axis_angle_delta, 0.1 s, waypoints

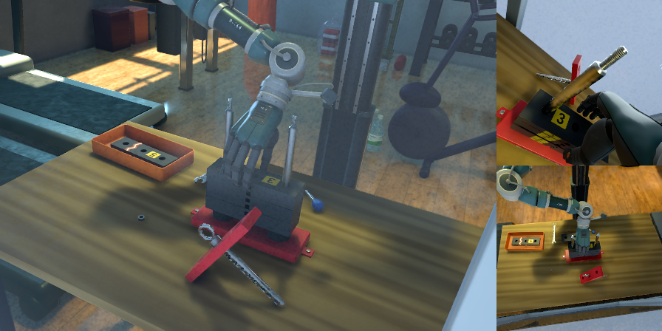R 478 -51 945, 0 -7 -100, 100 -6 1, 67, tips 15 6 124, 21 87 126, 4 88 125, -12 88 121, -28 95 107. Base. Camera 1184 241 1395, -80 -35 -49, -44 90 7

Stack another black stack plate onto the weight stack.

position: 0.0 0.0 1.6; rotation: -0.74 0.17 -0.65 0.7; gripper: 6.7; thumb: 0.0 -0.1 0.0; index: 0.0 0.1 0.0; middle: 0.0 0.1 0.0; ring: 0.0 0.0 0.0; little: 0.0 -0.3 0.0
base: 0.0 0.0 0.0
